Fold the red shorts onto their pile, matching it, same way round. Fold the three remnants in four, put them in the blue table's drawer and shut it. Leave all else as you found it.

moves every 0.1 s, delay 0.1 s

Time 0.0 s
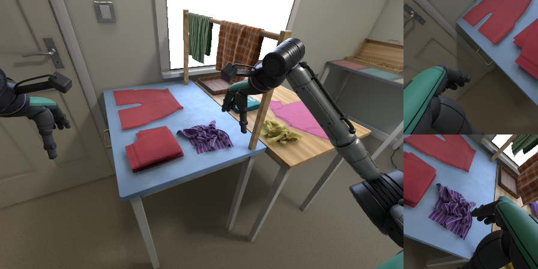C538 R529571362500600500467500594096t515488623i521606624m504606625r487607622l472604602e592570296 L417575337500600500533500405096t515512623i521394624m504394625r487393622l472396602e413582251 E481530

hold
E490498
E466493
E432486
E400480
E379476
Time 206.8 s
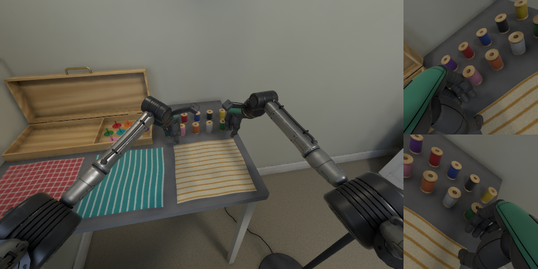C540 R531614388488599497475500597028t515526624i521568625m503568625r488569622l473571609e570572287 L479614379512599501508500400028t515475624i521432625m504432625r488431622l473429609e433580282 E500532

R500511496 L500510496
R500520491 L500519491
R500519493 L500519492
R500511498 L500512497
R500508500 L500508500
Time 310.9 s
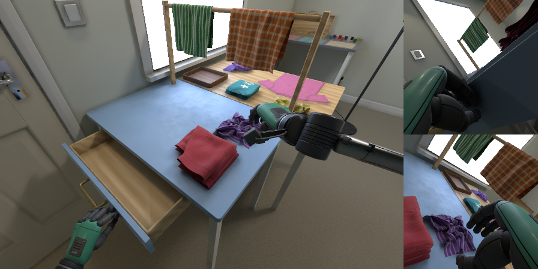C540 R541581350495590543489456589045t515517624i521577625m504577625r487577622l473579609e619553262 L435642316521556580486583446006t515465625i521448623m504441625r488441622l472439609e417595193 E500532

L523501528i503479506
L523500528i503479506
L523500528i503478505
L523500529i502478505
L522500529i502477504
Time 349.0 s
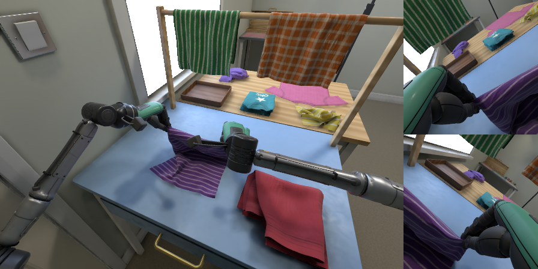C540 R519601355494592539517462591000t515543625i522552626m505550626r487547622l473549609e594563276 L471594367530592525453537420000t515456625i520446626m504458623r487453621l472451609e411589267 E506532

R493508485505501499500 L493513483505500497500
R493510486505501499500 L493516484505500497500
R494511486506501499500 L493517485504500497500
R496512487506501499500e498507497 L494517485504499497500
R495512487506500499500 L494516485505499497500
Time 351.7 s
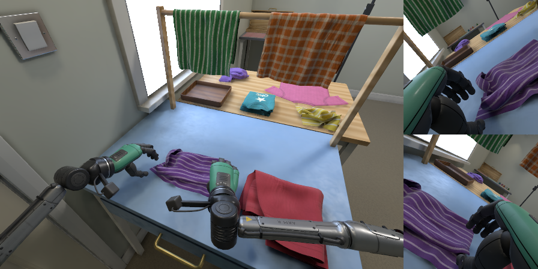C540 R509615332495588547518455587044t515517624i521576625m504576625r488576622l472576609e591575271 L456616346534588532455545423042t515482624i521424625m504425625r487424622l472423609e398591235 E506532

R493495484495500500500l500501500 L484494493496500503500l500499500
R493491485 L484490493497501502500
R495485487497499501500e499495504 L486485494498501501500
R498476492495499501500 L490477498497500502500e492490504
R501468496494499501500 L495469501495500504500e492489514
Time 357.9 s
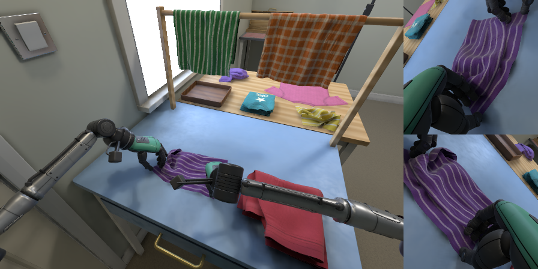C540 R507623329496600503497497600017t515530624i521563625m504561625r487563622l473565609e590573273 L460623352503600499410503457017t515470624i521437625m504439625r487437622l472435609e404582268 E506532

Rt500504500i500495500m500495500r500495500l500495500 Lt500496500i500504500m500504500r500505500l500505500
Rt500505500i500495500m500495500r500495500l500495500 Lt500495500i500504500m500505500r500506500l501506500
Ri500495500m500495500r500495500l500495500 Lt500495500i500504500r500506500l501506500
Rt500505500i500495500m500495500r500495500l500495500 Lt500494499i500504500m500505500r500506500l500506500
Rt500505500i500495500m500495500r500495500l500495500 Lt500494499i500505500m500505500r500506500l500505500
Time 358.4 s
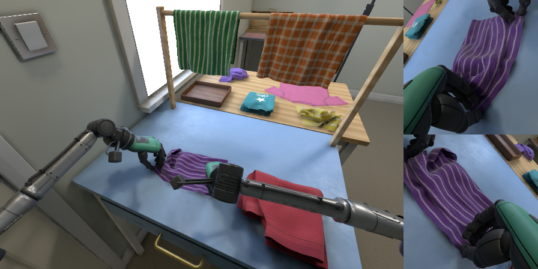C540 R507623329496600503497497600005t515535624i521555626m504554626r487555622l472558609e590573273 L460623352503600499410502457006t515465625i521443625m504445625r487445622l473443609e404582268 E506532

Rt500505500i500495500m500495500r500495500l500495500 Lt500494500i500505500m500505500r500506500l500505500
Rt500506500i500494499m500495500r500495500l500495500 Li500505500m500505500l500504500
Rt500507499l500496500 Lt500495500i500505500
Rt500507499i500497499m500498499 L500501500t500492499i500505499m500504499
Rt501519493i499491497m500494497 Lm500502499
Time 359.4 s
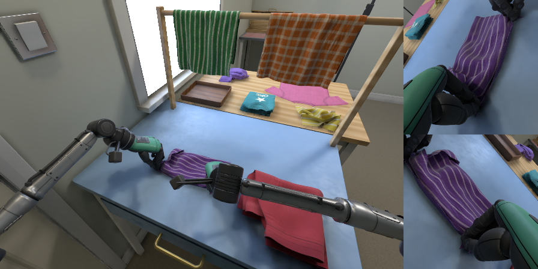C540 R507622329496600504497496600000t514546623i522550626m502548626r487547622l472549609e590573273 L460623352504600499410503457000t515454624i522449626m507453625r487453622l472451609e404582268 E506532

Lt507465478
Rt507535478i496475487
hold
hold
Rm503487493
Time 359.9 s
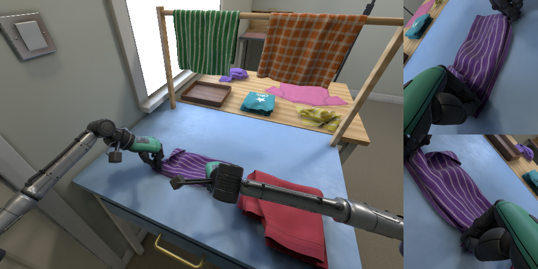C540 R507622329496600504497496600000t514547623i522549625m502548625r487547622l472549609e590573273 L460623351504600499410503457000t514452623i522449626m504455624r487453622l472451609e404582268 E506532

hold
hold
hold
L500500500
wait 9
R500499499 L500497500
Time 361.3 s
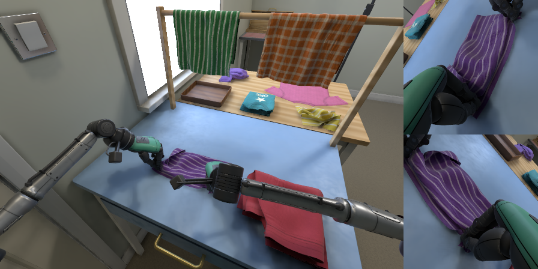C540 R507622329497600504497496600000t516546623i522550626m505548626r487547622l472549609e590573273 L460623351504600499410503457000t514452623i522449626m504455624r487453622l472451609e404582268 E506532

R500495499 L500493500
R500493500 L500491500
R500491500 L500491499500499499500
R500487500501500500500 L499488498500497498500
R501484501502500500500 L498484498501495498500t501505501i499501499m500495501r500496500l500496500
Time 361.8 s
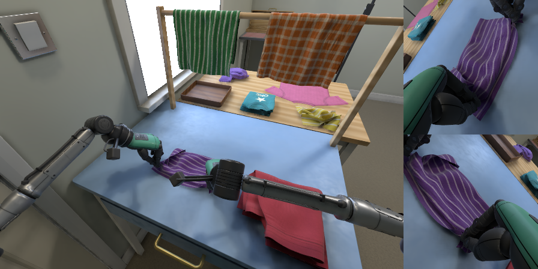C540 R507619329496600503497496600000t515546623i522550626m505549626r487547622l472549609e591572273 L460619351505600499410504456000t514452623i522449626m504455624r487453622l472451609e403582268 E506532

R501482501503500501500e504492502 L498482497501494497500t500506501i499500500
R501482501503500501500 L499482496501493497500i500501500
R501483501503500501500 L499483497501493497500t500494497i500506498m500499500l500499500
R502484502503500501500 L498484497500494497500t500497499i500504499m500499501
R501489501 L499490498500496498500
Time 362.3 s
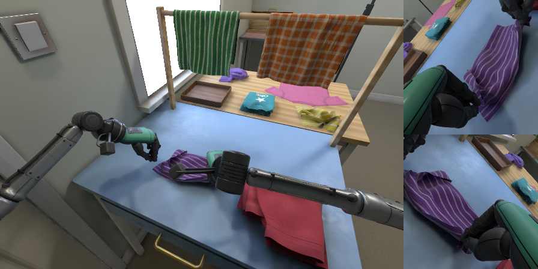C540 R508610330495599509497491600000t515546623i522550626m505549626r487547622l472549609e592569274 L459610350510599502417509445000t514456623i522449626m504450625r487449622l472447609e399581264 E506532

hold
L500500500t500498499i500502499
Lt500498499
Lt500499499
hold
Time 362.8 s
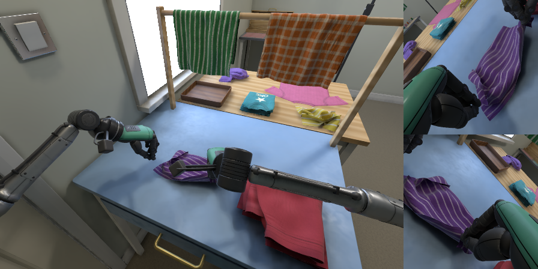C540 R508608330495599510497490599000t515546623i522550626m505549626r487547622l472549609e593568274 L459608350511599502418510443000t514458624i522451625m504450626r487449622l472447609e398580263 E506532

Lt500497499m500500499
Lm500501499
hold
Lt501496498
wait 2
L498504493499498501500t500497499i500498501
L497509486499497502500t500503500i501493501m500494500r500494500l500495500
L496511483499496503500t500513501i502485502m500491501r501492499l500488500
L496511484499496503500t500518500i501480501m500481502r501488500l500485500
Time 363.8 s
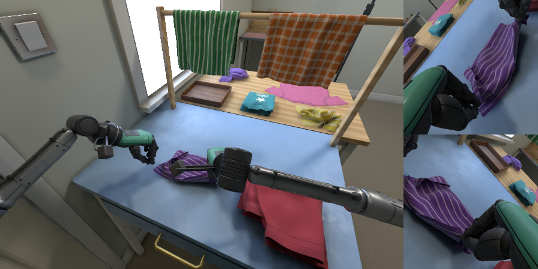C540 R508608330495599510497490599000t515546623i522550626m505549626r487547622l472549609e593568274 L458611346509600501420508441000t513459623i522449626m504448625r487446622l472445609e396580261 E506532

L498511490500497501500i500483501m500486501r501491500
L499512497500499500500t501508500i499492498r500490500l501492500
L500512500i499496498m500497499
L500511500t501500501i499499499l500498500
L500511500
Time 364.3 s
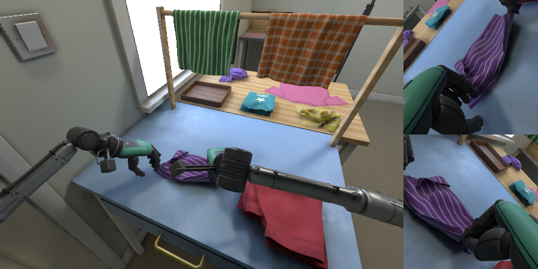C540 R508608330495599510497490599000t515546623i522550626m505549626r487547622l472549609e593568274 L457617342507600501422506438029t514476624i522432626m503432626r488432621l473429609e394581256 E506532

L501511500
L504507503t501499500i499501499
L506502507
L507500509
L507500509
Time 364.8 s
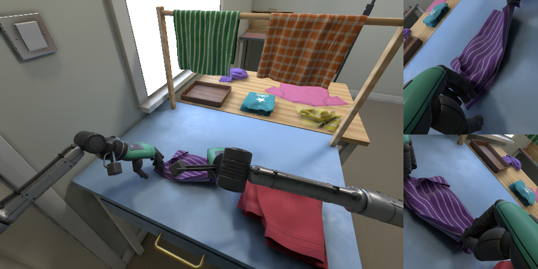C540 R508608330495599510497490599000t515546623i522550626m505549626r487547622l472549609e593568274 L459621344507600500422506438028t515475624i521432625m503432625r488431621l472429609e396583257 E506532

L507500508
L507499508
L507500508
L507500509
L507500509
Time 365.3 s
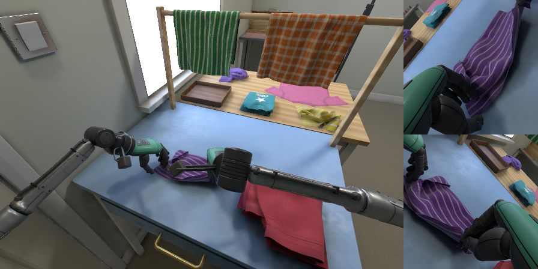C540 R508608330495599510497490599000t515546623i522550626m505549626r487547622l472549609e593568274 L463621349507600500422506438028t515475624i521432625m503432625r488431621l472429609e401584262 E506532

L507500508
L503503503
L500504499
L498504498
L499502499
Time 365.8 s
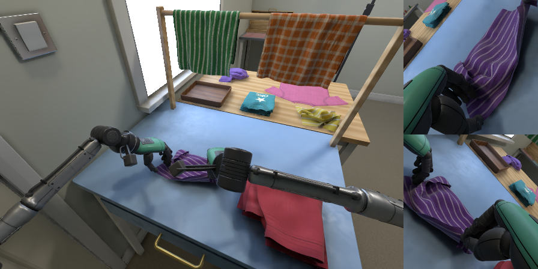C540 R508608330495599510497490599000t515546623i522550626m505549626r487547622l472549609e593568274 L465623351507600501422506438028t515475624i521432625m503432625r488431621l472429609e403585264 E506532

L500502500
L500503500
Li500499500r500501500l500501500
Lt500496500i500501500m501502500r500505500l500505500
Lt500492498i500504499m501503499
Lt500490498i500505499
Lm500503499r500503500l500503500
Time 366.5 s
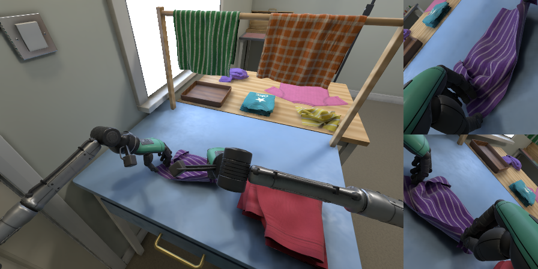C540 R508608330495599510497490599000t515546623i522550626m505549626r487547622l472549609e593568274 L465623351507600501422506438021t516470623i521434625m504434625r488436621l472434609e403585264 E506532

Lt500499500i500501500m500501500
Lt500503501
Lr500502500l500501500
Lt500504502i500499501
Ll500501500
Lt500501500i500501500m500501500
Lt501488496i500509498m500505499r500501500l500502500
Lt503474489i499516495m500509497
Lt504467484i499519493m500511496
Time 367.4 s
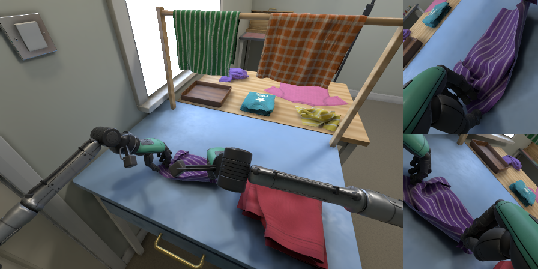C540 R508608330495599510497490599000t515546623i522550626m505549626r487547622l472549609e593568274 L465623351507600501422506438014t516465622i521437625m504436624r488439621l472437609e403585264 E506532

Li499514494m500509497r500502500l501502500
Lt503477487i500516493m500506498r500503500l501503500
Lt504477487i500518493m500505499r500504500l500503500
Lt504476487i500519493m500505499l500503500
Lt503476486i499520492m500505499r500503500l500503500
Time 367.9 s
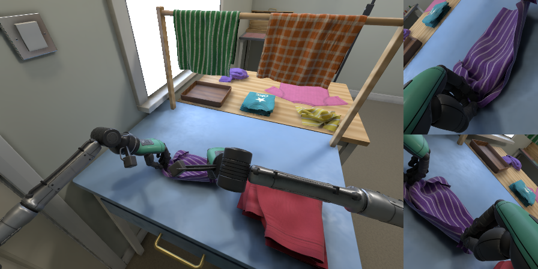C540 R508608330495599510497490599000t515546623i522550626m505549626r487547622l472549609e593568274 L465623351507600501422506438000t517454619i521441624m504447621r488443621l473441609e403585264 E506532

Lt503475486i499521492m501505499r500503500l500503500
Lt504474485i500522491m501506498r500503500l500503500
hold
Lt506473484i503523491r500502500l500502500
hold
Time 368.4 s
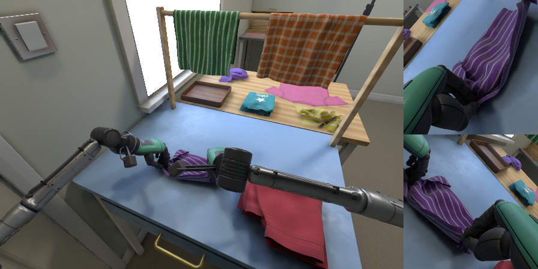C540 R508608330495599510497490599000t515546623i522550626m505549626r487547622l472549609e593568274 L465623351507600501422506438000t516453620i519441625m505449623r488447621l472445610e403585264 E506532

Lt503478487m500505498r500502500l500502500
Li497521491m500504499
hold
Lt504480487i496522490r500502500l500502500
Lt504479487m500505498
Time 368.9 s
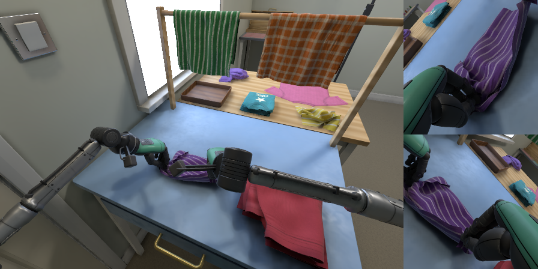C540 R508608330495599510497490599000t515546623i522550626m505549626r487547622l472549609e593568274 L465623351507600501422506438000t516445618i524445625m505452622r488449621l472447610e403585264 E506532

hold
Lr500501500
Li497522490l500501500
hold
L500500500r500501500
hold
Li497523489m501505497
Lt506479486
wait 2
L500498500
L500496500
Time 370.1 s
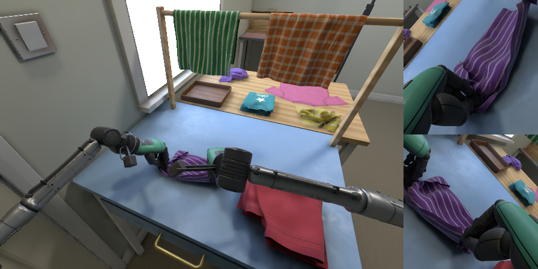C540 R508608330495599510497490599000t515546623i522550626m505549626r487547622l472549609e593568274 L465623351507600501422506438000t515444618i523445625m504453622r488452621l472450610e403585264 E506532

L500494500
L500494500
L500494500
L499493500
L498490499500498499500
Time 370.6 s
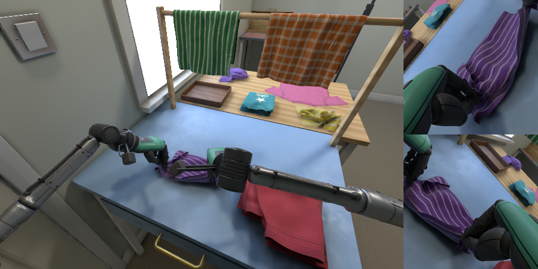C540 R508608330495599510497490599000t515546623i522550626m505549626r487547622l472549609e593568274 L465620351507600501422506438000t515444618i523446625m504453622r488452621l472450610e403584264 E506532

L498488498501497499500
L498487497501498499500t504485491i497518491m501504498r500497500l501497500
L498486497500498499500t502493496i498514495m500501500
L498486497500497499500t501500499i499509497m500499501
L497486498501497499500t500508502i501506499m499497502
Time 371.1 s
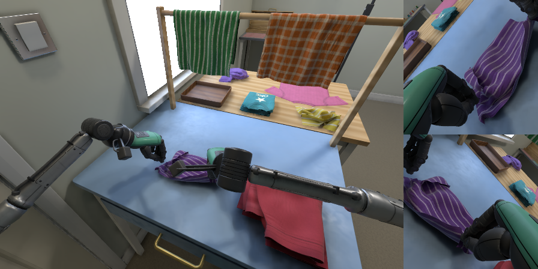C540 R508608330495599510497490599000t515546623i522550626m505549626r487547622l472549609e593568274 L464613350509600502424508435000t515445618i522444626m504452623r488450621l473447610e401583263 E506532

L497486498501497498500t499513503i499502500m500496502
L498487497i499502501
L499492498500499499500i500502500
Lm499496502
Lt498506502
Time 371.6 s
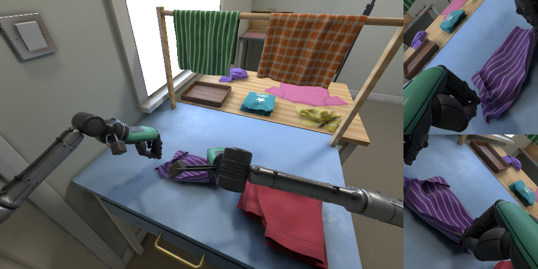C540 R508608330495599510497490599000t515546623i522550626m505549626r487547622l472549609e593568274 L463608349511599503427510432000t515454620i523445627m504450624r488449621l473447610e398582262 E506532

Lt498511502i500502499m500500501
Lt499510502i499495500m500493501r500492500l499492500
L500504499t500513502i500488501m500487501r500486501l499488500
L499508498500500501500t501511501i500483501m500487499r500488500l500485500
L498511498501500501500t501508501i499490500m500490500r500490500
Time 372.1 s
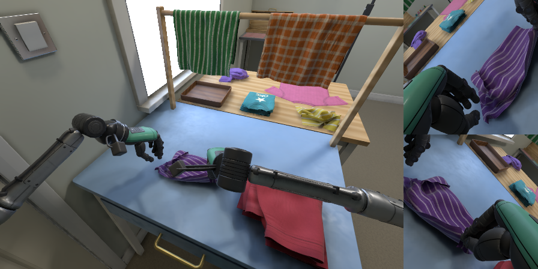C540 R508608330495599510497490599000t515546623i522550626m505549626r487547622l472549609e593568274 L462609349511599503427510432014t513469623i522439627m503440626r488440622l472438610e398582262 E506532

L498511498
L499510498i499500499r500496500
L499510498501500501500t501500501m501499500l500499500
L500511499t501499501
L500510500
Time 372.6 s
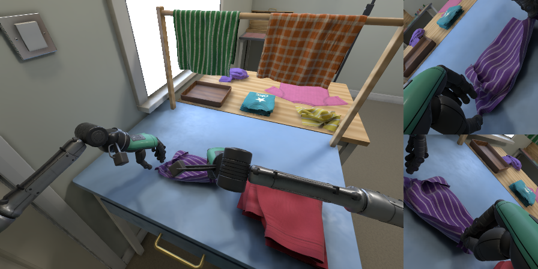C540 R508608330495599510497490599000t515547623i522550626m505549626r487547622l472549609e593568274 L462615348510599505427510432027t515475624i521433626m504433626r488432622l473431610e398583259 E506532

L500510500
L500511499
L501510499
L501509500
L503506502
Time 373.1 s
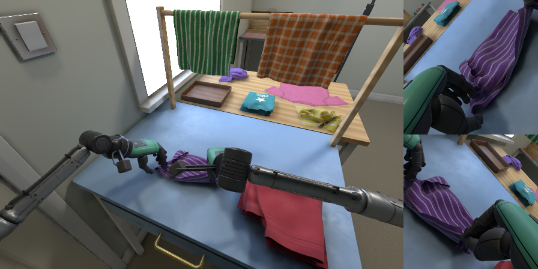C540 R508608330495599510497490599000t515547623i522550626m505549626r487547622l472549609e593568274 L462620348509599505427510432026t515474624i521432626m504433625r488432622l473430610e399584258 E506532

L506502504
L507500505
L506500505
L506500505
L506500505
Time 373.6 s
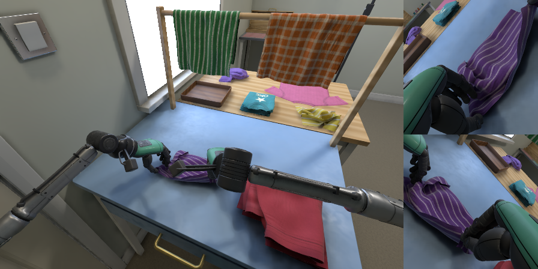C540 R508608330495599510497490599000t515547623i522550626m505549626r487547622l472549609e593568274 L465622350509599505427510432026t515474624i521433626m504433625r488432622l473430610e401586260 E506532

L504501503
L501502500
L499503499
L499504499
L499504499
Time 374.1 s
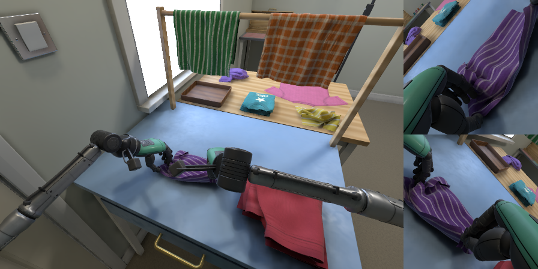C540 R508608330495599510497490599000t515547623i522550626m505549626r487547622l472549609e593568274 L466622352509599505427511432025t515473624i521433626m504433625r488432622l473430610e403586261 E506532

hold
Lt500502501
Lt500503501
Li500491500
Li499487500
Li499487500
Li500486500
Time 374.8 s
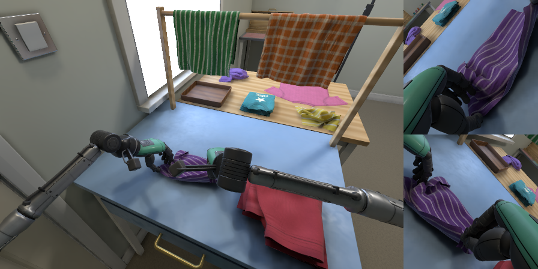C540 R508608330495599510497490599000t515547623i522550626m505549626r487547622l472549609e593568274 L466622351509599505427510432029t515472624i521423626m504433625r488432622l473430610e403586261 E506532

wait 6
Li499498501
hold
Li500497501
Li500495500
Li500494500
Li500493499
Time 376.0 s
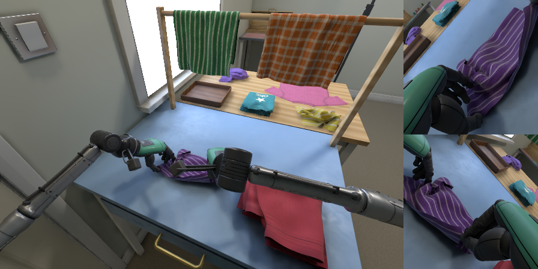C540 R508608330495599510497490599000t515547623i522550626m505549626r487547622l472549609e593568274 L466622351509599505427510432037t515472624i521408627m504433625r488432622l473430610e403586261 E506532

Li500493499
Li501493498
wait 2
Li500498499
L500502499
L500498499
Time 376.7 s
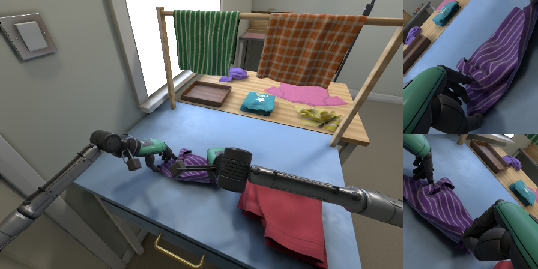C540 R508608330495599510497490599000t515547623i522550626m505549626r487547622l472549609e593568274 L466622351509599505427510432041t515472624i521399626m504433625r488432622l473430610e403586261 E506532

L500493499
L499489499
L499489498
hold
L500498500
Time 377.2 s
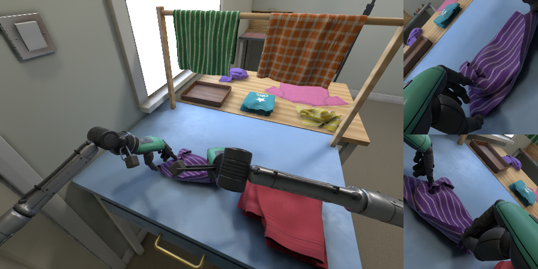C540 R508608330495599510497490599000t515547623i522550626m505549626r487547622l472549609e593568274 L466619351509599505427510432043t515475625i521401626m504433625r488432622l473430610e402585261 E506532

hold
hold
L500498499t500499499i500499499
L500496498i500504499
L501498497498500504500i500506499
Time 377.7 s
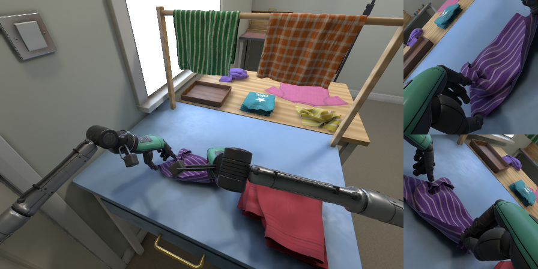C540 R508608330495599510497490599000t515547623i522550626m505549626r487547622l472549609e593568274 L466618351509599505427510432042t515474624i521402627m504433625r488432622l473430610e402585261 E506532

L501501497497500506500
L501502498499500505500i500507499
L500504499500500502500i500511500
L500506499i500512500
L500507500i500512500
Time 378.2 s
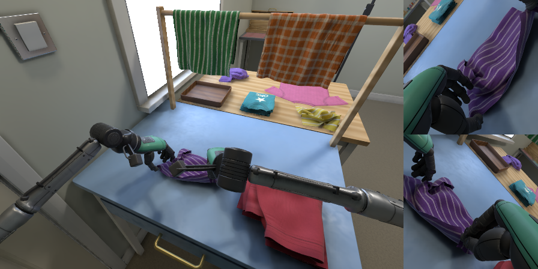C540 R508608330495599510497490599000t515547623i522550626m505549626r487547622l472549609e593568274 L466619349503600503427504432035t515474624i521415626m504433625r488432622l473430610e402584263 E506532

L501507501i500512500
L502506502t500502501i500512500
L502504503t500497500i500501500m500502500r500501500l500501500
L501504503t501486497i500503499m500506499r500503500l500502500
L501504502t500499500i500501500m500501500r500501500l500500499
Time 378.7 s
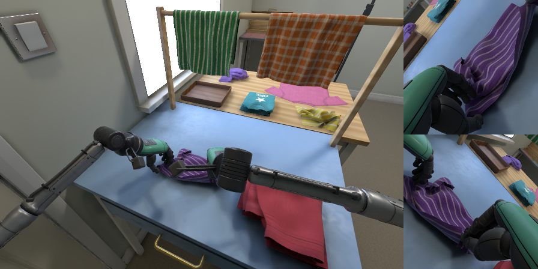C540 R508608330495599510497490599000t515547623i522550626m505549626r487547622l472549609e593568274 L466622350503600503427504432027t515473624i521428626m504434625r488432622l473431610e403585263 E506532

L500503500i500505500m500498500r500499500l500499500
L500502499i500504500
Lt500506501i500504500l500499500
hold
Lt500506501
Lt500501501i500503500m500503500r500503500l500503500
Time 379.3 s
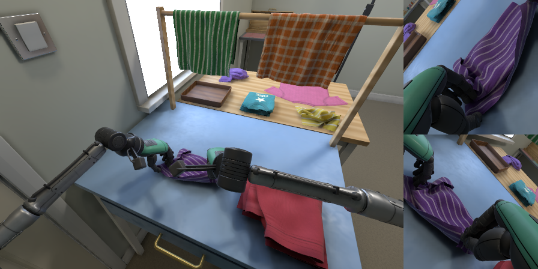C540 R508608330495599510497490599000t515547623i522550626m505549626r487547622l472549609e593568274 L467623351503600503427504432023t515471624i521434625m504433625r488432622l473430609e404586263 E506532

Lt500498501i500505500m500505500r500505500l500505500
Lt500497501i500505500r500505500
Lt500496500i500505500m500505500r500505500l500505500
Lt500495500i500505500m500505500r500505500l500505500
Lt500494500i500505500m500505500r500505500l500505500
Li500506500m500505500r500505500l500505500
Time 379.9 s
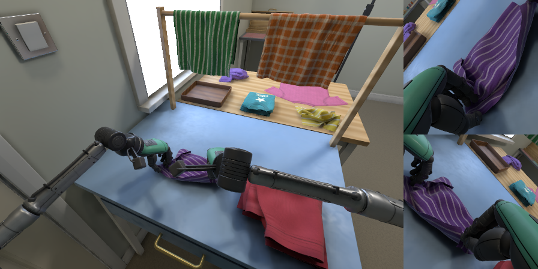C540 R508608330495599510497490599000t515547623i522550626m505549626r487547622l472549609e593568274 L466623351503600503427504432014t515469625i521440626m504440625r488439622l472437609e404586263 E506532

Lt500493499i500506500m500505500r500505500l500505500
Lt500492499i500506500m500505500r500505500l500505500
Li500506499m500505500r500505500l500505500
Lt500495500i500507499m500505500r500505500l500505500
Lt500494500m500505500r500505500l500505500
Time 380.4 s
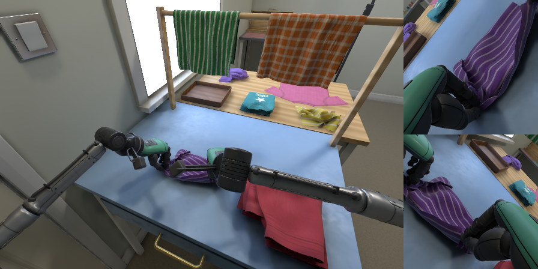C540 R508608330495599510497490599000t515547623i522550626m505549626r487547622l472549609e593568274 L466623351503600503427504432000t515461625i521448626m504447626r488446622l472445609e404586263 E506532

Lt500493499m500505499r500505500l501505500
Lt500493498m500502499
Lt501486495i499509497m500504498
Lt502480492i498512495m500505497
Lt502479492i498513495
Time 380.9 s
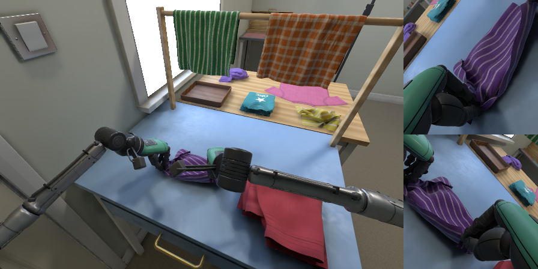C540 R508608330495599510497490599000t515547623i522550626m505549626r487547622l472549609e593568274 L466623351503600503427504432000t515460625i521449626m504450626r488453622l473451609e404586263 E506532

L500503500500500499500
L499502500501500498500m501505497
L499502499502500498500
L499502499503500498500
L499502499503500497500
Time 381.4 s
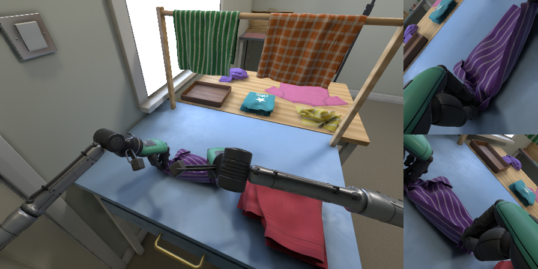C540 R508608330495599510497490599000t515547623i522550626m505549626r487547622l472549609e593568274 L466623351505600505427507432000t512459625i520450626m504450626r488453622l473451609e403586262 E506532

L499502499502500497500
hold
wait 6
L500500500
L500498500
L500495500
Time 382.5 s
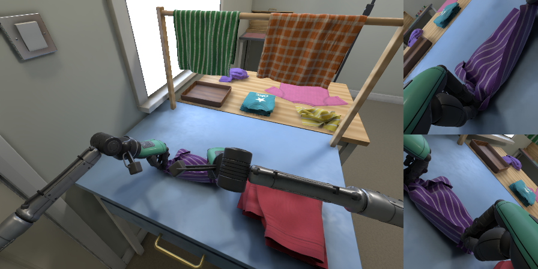C540 R508608330495599510497490599000t515547623i522550626m505549626r487547622l472549609e593568274 L466622351509599508427512433000t511459625i520452625m504449626r488453622l473451609e402586260 E506532

L499493500
L499493499
L500493499
L499490499500499499500
L497488498
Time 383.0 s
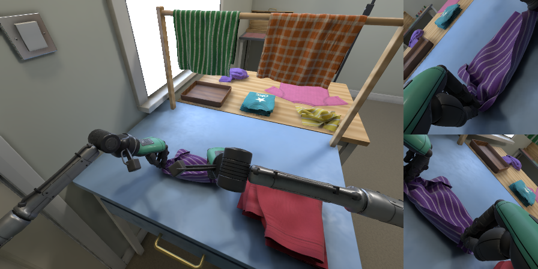C540 R508608330495599510497490599000t515547623i522550626m505549626r487547622l472549609e593568274 L466620350509599508427512433000t511459625i520452625m504449626r488453622l473451609e401586260 E506532

L497487496500498498500
L497487496500498498500
L496487497499498498500
L497486497499499498500
L497486497500499498500
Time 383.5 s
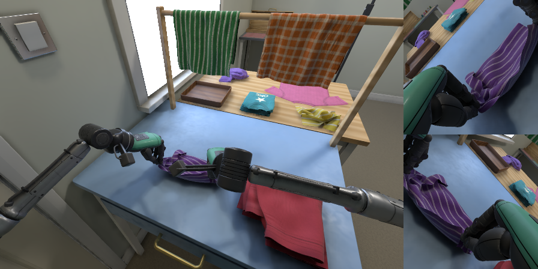C540 R508608330495599510497490599000t515547623i522550626m505549626r487547622l472549609e593568274 L465613349511599508430514430000t511459625i520452625m504449626r488453622l473451609e399584259 E506532

L497488497500498498500
L498493498
hold
L500499500
hold
